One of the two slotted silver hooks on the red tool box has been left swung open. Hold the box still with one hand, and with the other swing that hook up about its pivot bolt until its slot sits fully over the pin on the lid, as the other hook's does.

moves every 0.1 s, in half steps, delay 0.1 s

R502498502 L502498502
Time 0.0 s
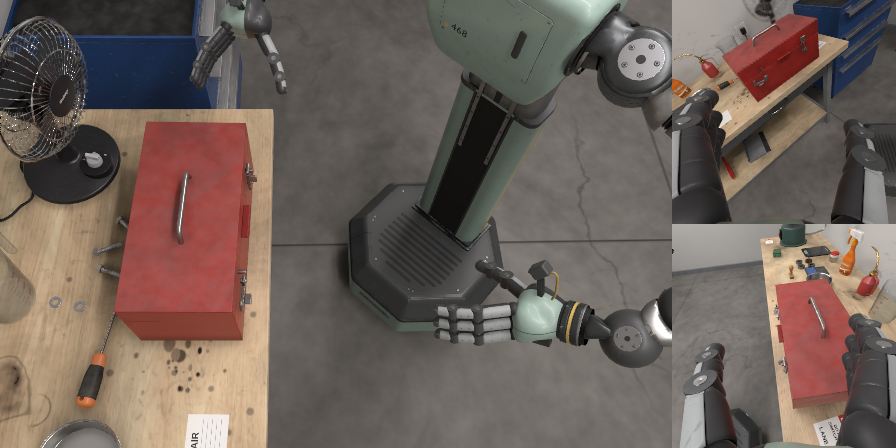C563 R463702424491544410400499509126t500425645i523574647m500574647r477574647e493608523 L557710329421544542558533574126t500576645i523426647m500426647r477426647e680679344

R500502502501504494500e499504506 L489504506496500501500
R496508501505512487500e499508516 L471514510489500506500
R491512502507518479500e499512524 L454522512482500508500
R489514502508522475500e499516531 L444528514477498509500
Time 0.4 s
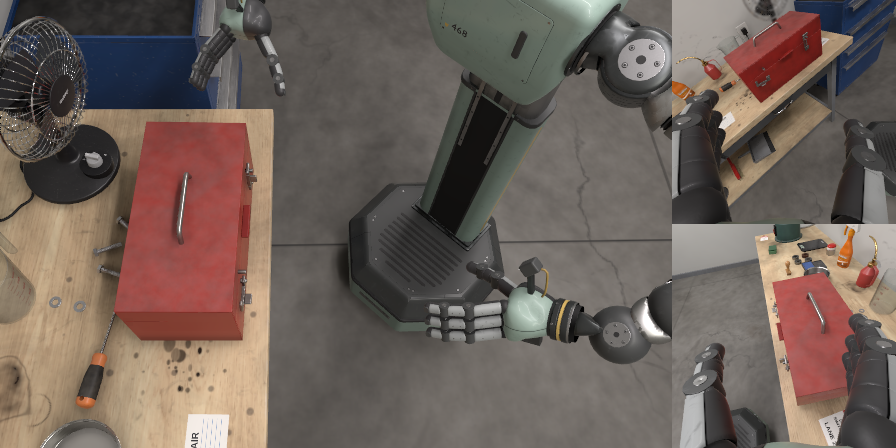C563 R462704424489547413402508517126t500425645i523574647m500574647r477574647e493609527 L551713330419544539557541571126t500576645i523426647m500426647r477426647e677681343

R489516502510522472500e497520530 L439530515476498509500
R490516500510524472500e494522529 L439530515473498510500
R490516500510524472500e488524526 L439530515473500510500
R490516500510524472500e483526521 L439532515475500511500
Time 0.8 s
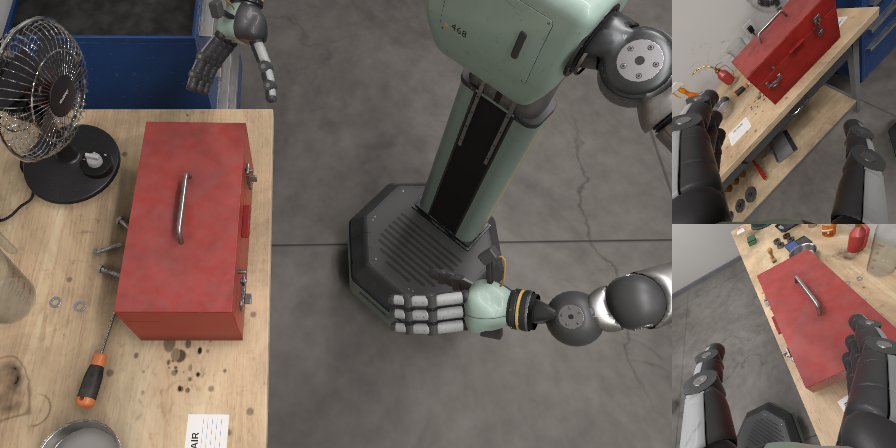C563 R459708424485556419410526535126t500425645i523574647m500574647r477574647e492614533 L537721333416545530553558562126t500576645i523426647m500426647r477426647e671688339

R489514502510524472500e482526517 L437532515475498511500
R489514502510524472500e484512499 L439532515475498511500
R490516500512524472500e482508490 L439530515475498511500
R490518498512524472500e478514489 L440532513475498511500
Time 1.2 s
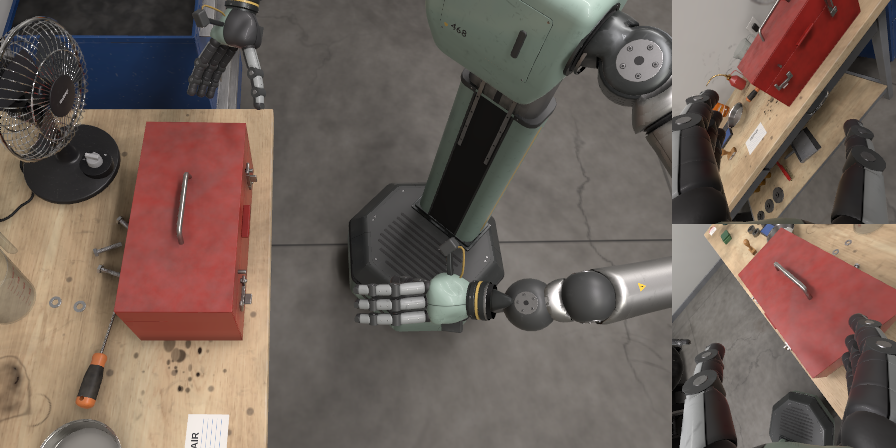C563 R457712424484566427425541553126t500425645i523574647m500574647r477574647e488618535 L523728336412543521547573550126t500576645i523426647m500426647r477426647e662695336

R490516500510524472500 L440532513475498511500
R490516500510524472500 L439532515473498510500
R490516500510524472500 L439530515473498510500
R490516500510524472500 L440532513476498509500
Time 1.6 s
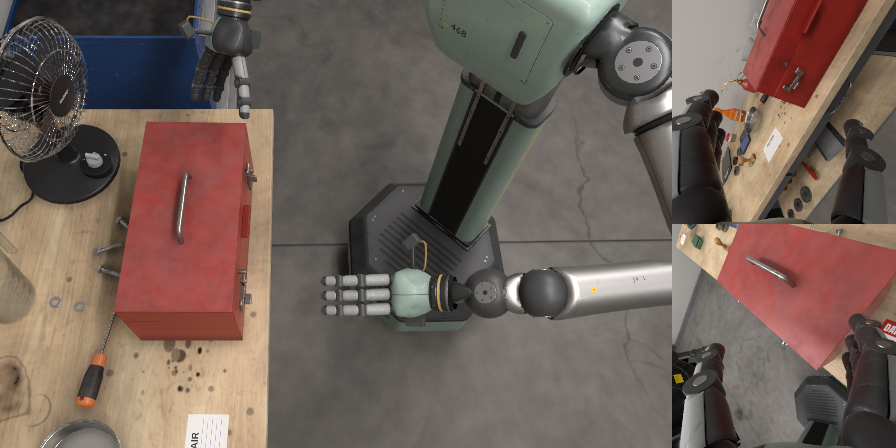C563 R454717424486575435447550568126t500425645i523574647m500574647r477574647e485618530 L509735339409539512541584535126t500576645i523426647m500426647r477426647e651704335

R490514500510524474500 L442532514476498509500
R490516500510524474500 L439532515475500511500
R490516500508522471500e476512478 L440530513475500511500
R488516499508524471500e468526487 L439534515475498511500
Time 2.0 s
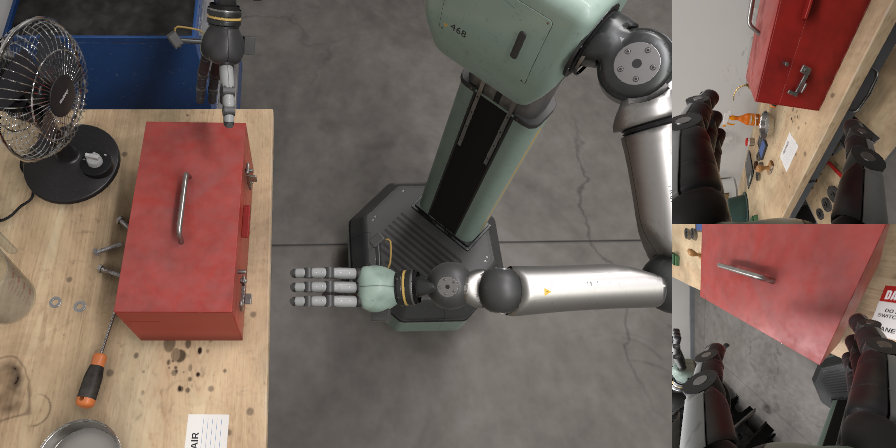C563 R452720423492581443471553580126t500425645i523574647m500574647r477574647e481619525 L495742341406534506534592519126t500576645i523426647m500426647r477426647e640714337

R488514499510522474500e473520484 L444530514477498511500
R492514500509520475500 L450526514477498509500
R494510501506516481500 L459520509482498508500
R496506499505512487500 L472516506487500505500
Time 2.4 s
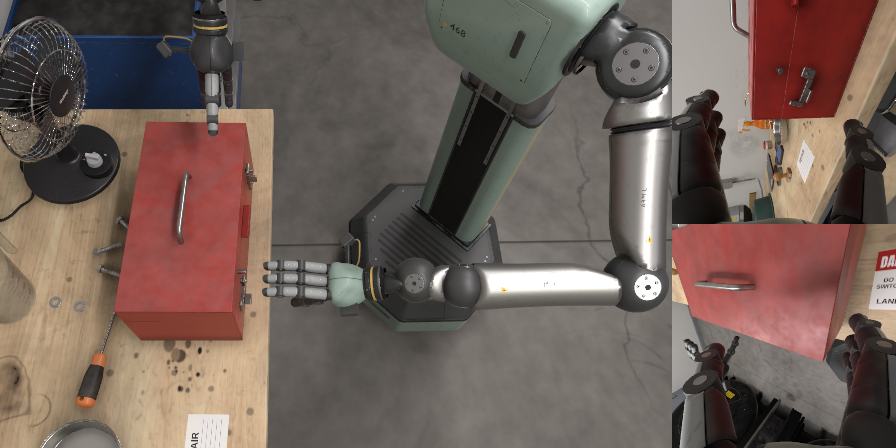C563 R449724423499586449494551586126t500425645i523574647m500574647r477574647e477622522 L484748344404527500527596504126t500576645i523426647m500426647r477426647e630721340

R500502500504508491500 L485508505491500502500
L496502501
Le495496497
R504498501
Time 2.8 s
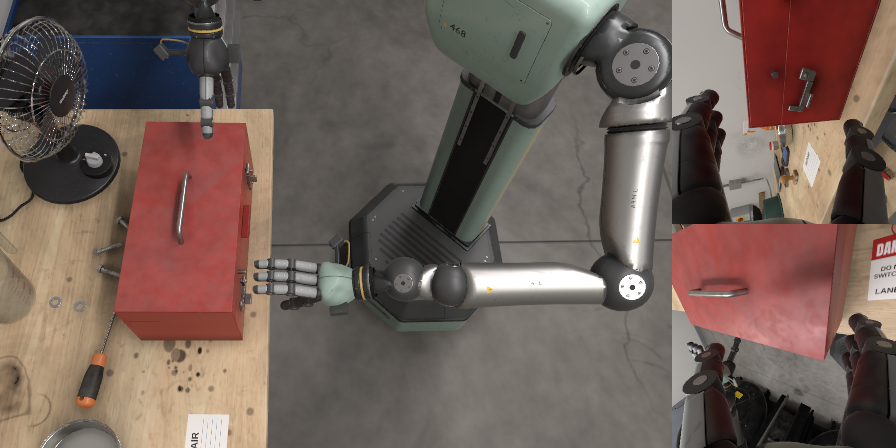C563 R449725423501587450499550587126t500425645i523574647m500574647r477574647e476622520 L481750344404526499526596500126t500576645i523426647m500426647r477426647e627722340

hold
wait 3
R504496501 L504494501500500502500
hold
hold
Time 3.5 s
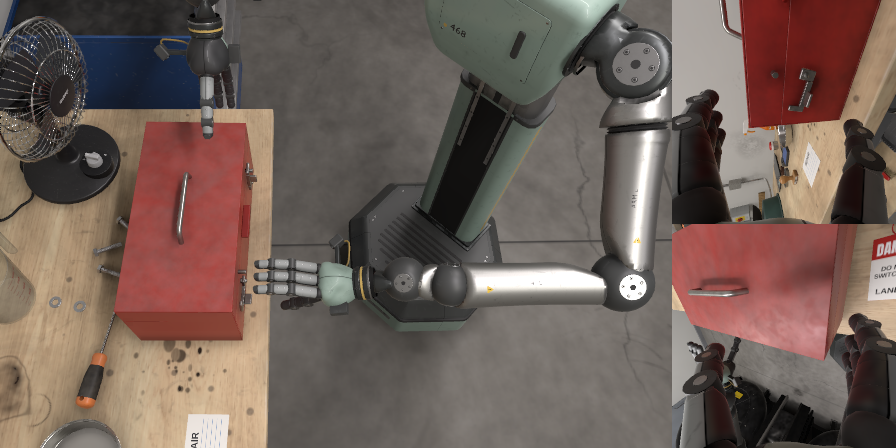C563 R449724423501587450499550587126t500425645i523574647m500574647r477574647e476622520 L481749344403526499526597500126t500576645i523426647m500426647r477426647e628722340

R503498503
hold
R504506501 L500500500
R503532495 L492500500
R503560486 L479500502
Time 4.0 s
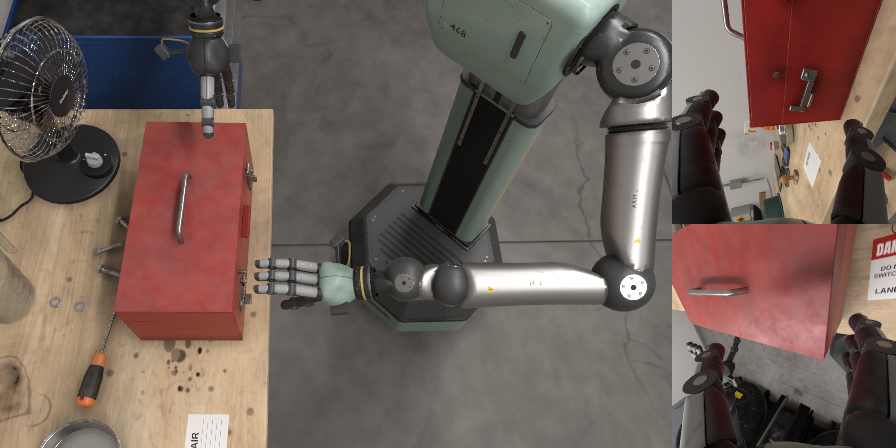C563 R449726423501587450499550587126t500425645i523574647m500574647r477574647e475623519 L481750344403526499526597500126t500576645i523426647m500426647r477426647e627722340

R502574482 L467502501
R502576482500502500500t500502500i500498500m500498500r500498500 L459500499
R503564484t500505500i500495500m500495500r500495500 L459498501
R506546489t500508500i500492500m500492500r500492500 L461496502
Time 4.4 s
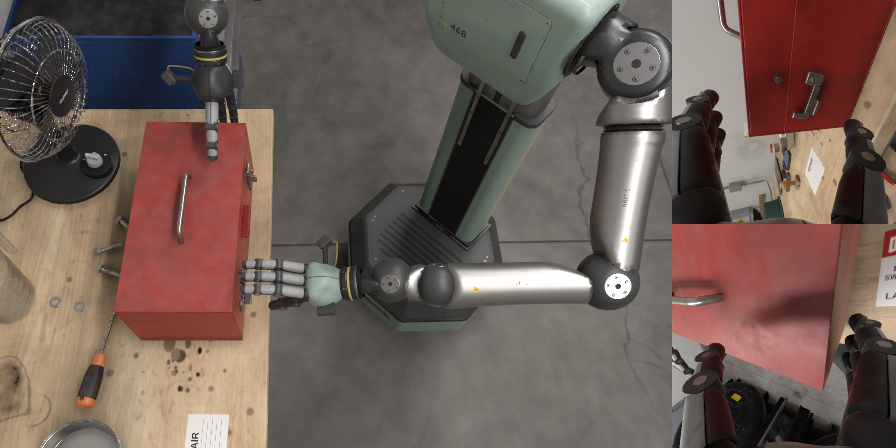C563 R449742419501587451500549587126t500426645i523572647m500572647r477572647e468630510 L473750344403526499526597500126t500576645i523426647m500426647r477426647e619723342

R507532495t500510500i500490500m500490500r500490500 L465494502
R504520499t500505501i500500501m500500501r500500501 L471494502
R504516499t500507504i500501501m500501501r500501501 L478494499
L482492498
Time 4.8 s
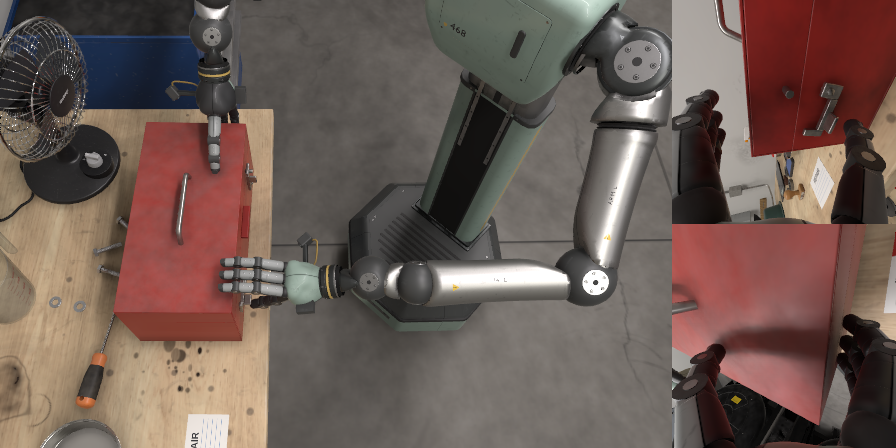C563 R449747418500586449499551586125t500425643i523568647m500568647r477568647e465633509 L465749345403526499526597500126t500576645i523426647m500426647r477426647e611723343

Rt500508504i500499501m500499501r500499501 L493482494
R504510501 L499474496
L501468494e498482489
Rr500499500 L502462498
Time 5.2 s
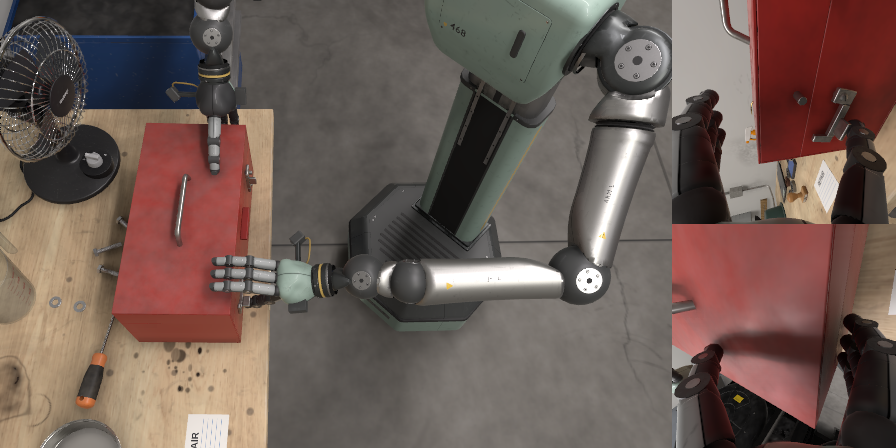C563 R449748418500585448500552585126t500423643i523569648m500569648r477569648e465634510 L463746344403526499526597500126t500578644i523426647m500426647r477426647e610721342

L503462505t500496502
R505508503 L502464511t500495502
L501468515
L502472517t500494503
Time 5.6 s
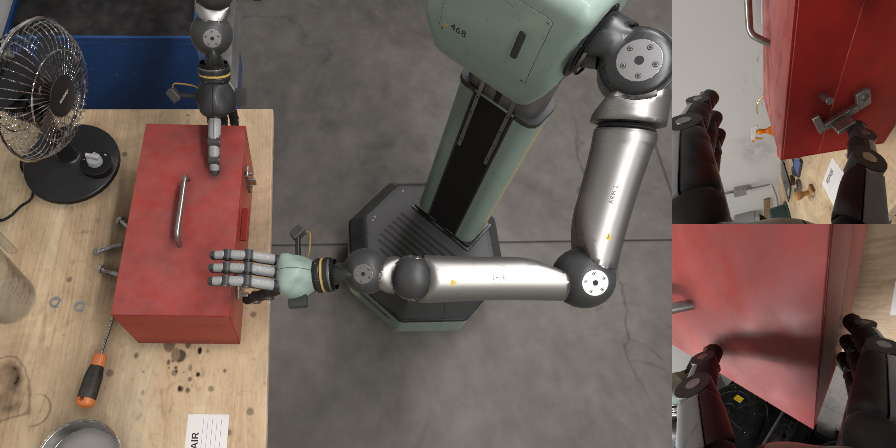C563 R449748417500585448500552585126t500423643i523568648m500568648r477568648e465634510 L463739344403526499526597500126t500578644i523426647m500426647r477426647e610719340

L502478521
L501486523t500495502
L501490523
L500492527
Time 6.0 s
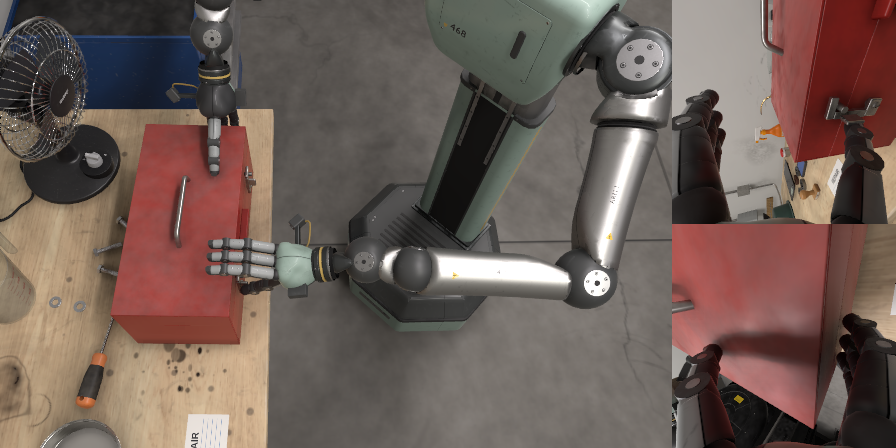C563 R449748417500585448500552585126t500423643i523568648m500568648r477568648e465634510 L463735347403526498526597499126t500577645i523426647m500426647r477426647e610718340

Lt500495502
Rm500499500 Lt500494503
R505508503 Lt500493503
Lt500492503
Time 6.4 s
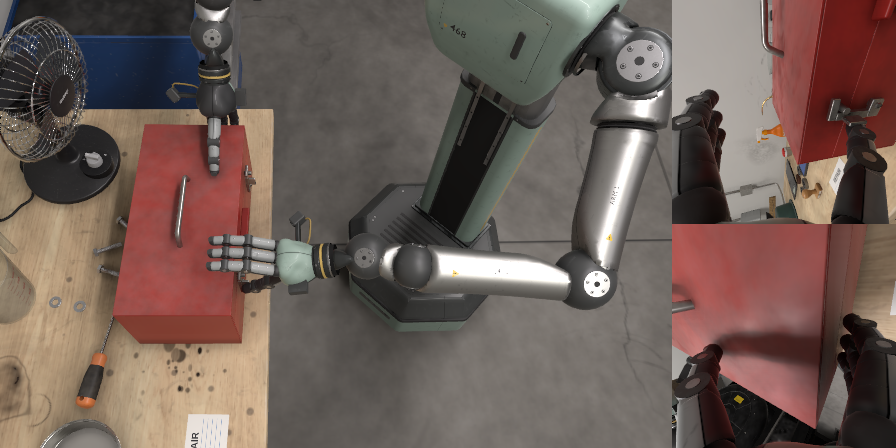C563 R449748418500585448500552585126t500423643i523568648m500568648r477569647e465634510 L464735348403526498526597497126t500578644i523426647m500426647r477426647e610718340

R505506503t500507503m500499500 L501496515
R505500505t500502501m500499500 L502496500t500491503
R505492507t500499500i500501500m500501500r500501500 L509494488t500492503
R506472511 L528494486t500494503
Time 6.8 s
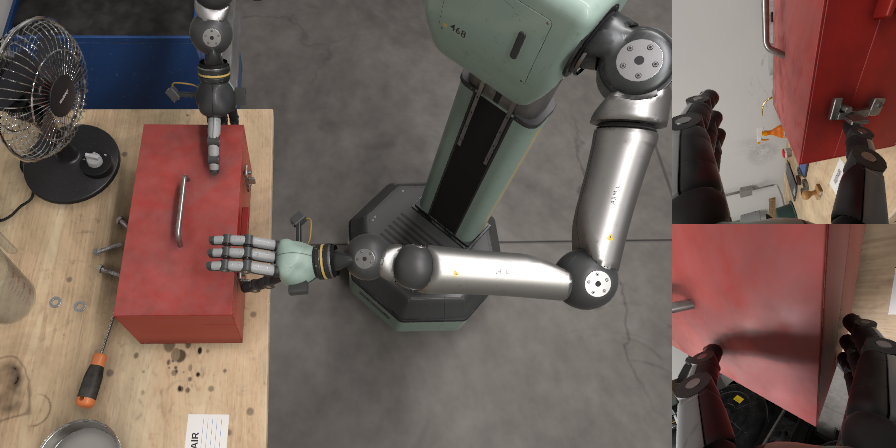C563 R449747418500586449500551586126t500422643i523568648m500568648r477568647e466633510 L464734347403526499526597498126t500572646i523426647m500426647r477426647e611718340

R504448519t500499500i500502500m500502500r500502500 L548492486t500500501
R504420528i500503500m500503500r500503500 L568484490t500504499e557486484
R505408534t500501501i500503499m500503499r500503499 L577480494t500505498
R505408534t500502501i500503499m500503499r500503499e545458545 L577476496
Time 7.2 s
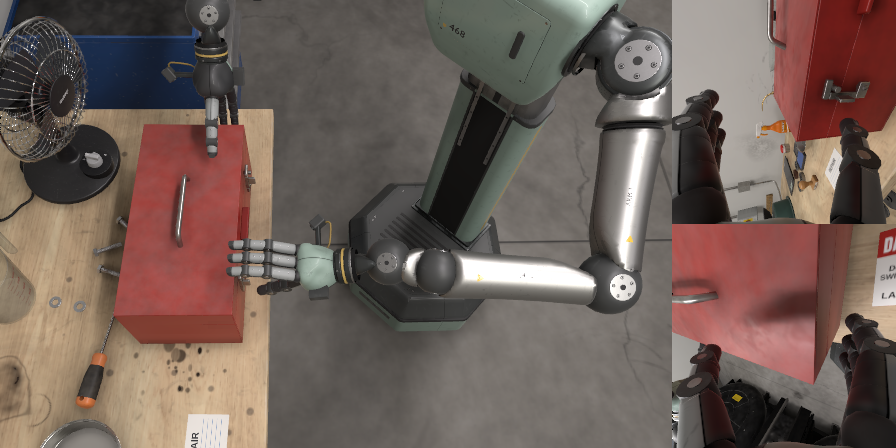C563 R449732424500587450500550587126t500422643i523572648m500572647r477572647e473626520 L477731344403526499526597500126t500573646i523426647m500426647r477426647e623716337

R503422531 L564476500
R501442523t500502501 L548478498
R499464516 L531486501
R498484508 L514492501
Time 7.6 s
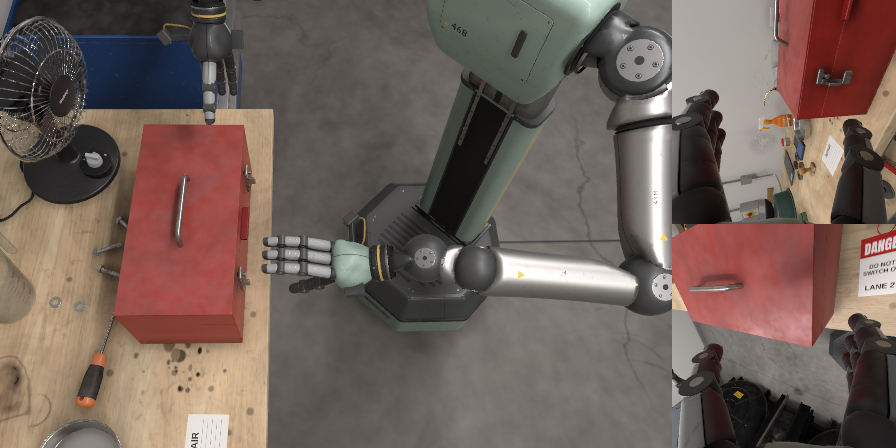C563 R450720429500587450500550587126t500424644i523573647m500573647r477574646e480621527 L487727344403526499526597500126t500575645i523426647m500426647r477426647e634712335

hold
hold
R504498501
hold
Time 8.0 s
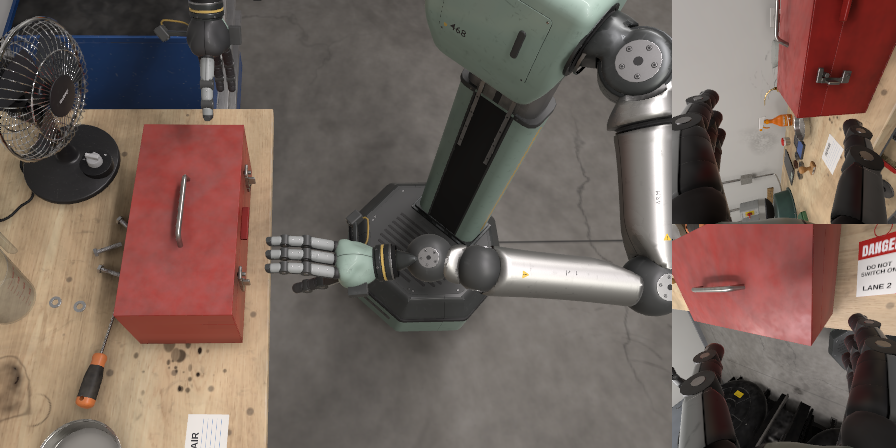C563 R449719429501587450500550587126t500424644i523573647m500573647r477574646e481620527 L488727344403526499526597500126t500575645i523426647m500426647r477426647e634712335

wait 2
R504498501
hold
L503500503
hold
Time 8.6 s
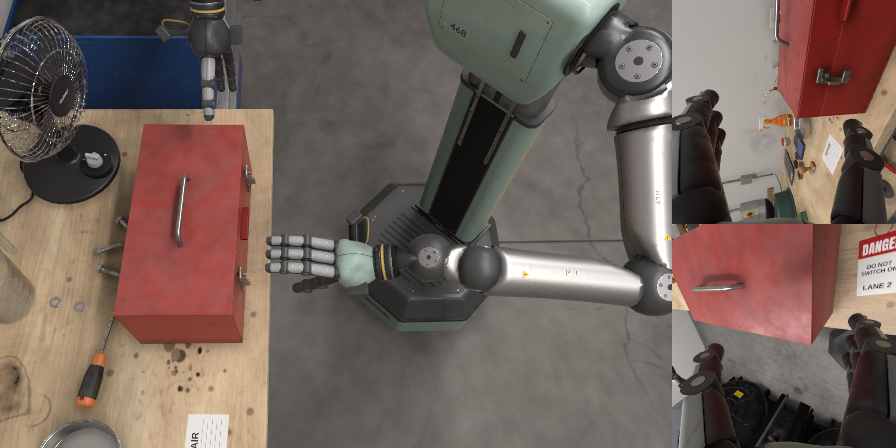C563 R449719429500587450500550587126t500424645i523573647m500573647r477574646e481620527 L488727344403526499526597500126t500575645i523426647m500426647r477426647e634712335

hold
hold
L502498500
hold
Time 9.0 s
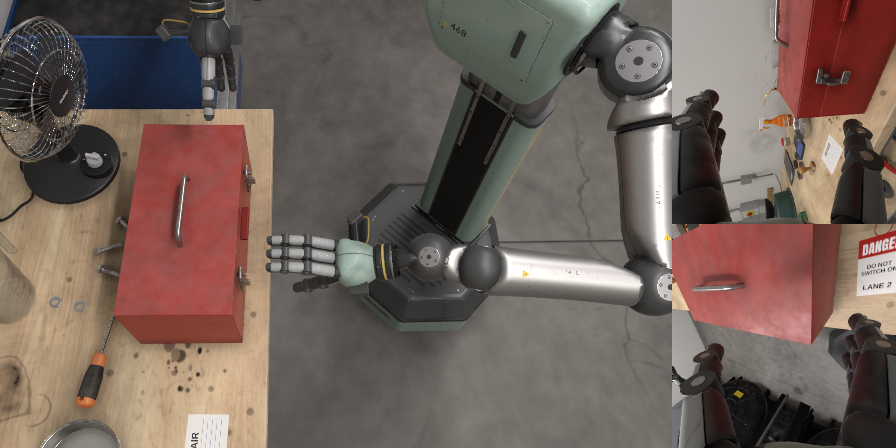C563 R449719429500587450500550587126t500424645i523573647m500573647r477574646e481620527 L488727344403526499526597500126t500575645i523426647m500426647r477426647e634712335

hold
hold
hold
hold
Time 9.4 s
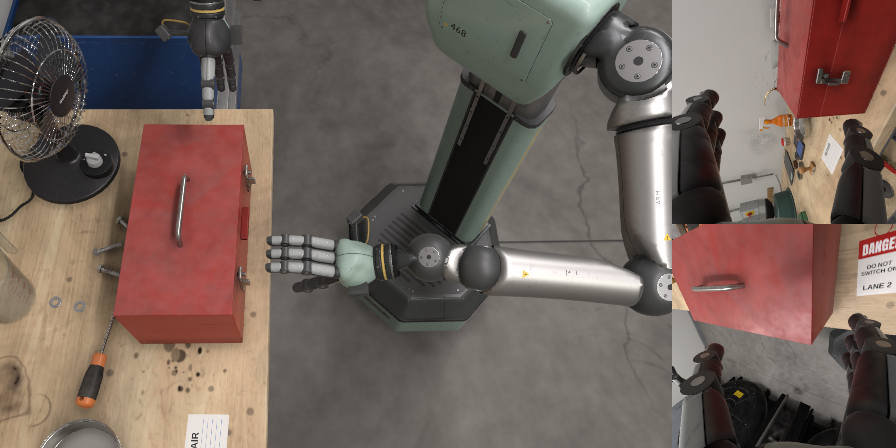C563 R449719429500587450500550587126t500424645i523573647m500573647r477574646e481620527 L488727344403526499526597500126t500575645i523426647m500426647r477426647e634712335

done
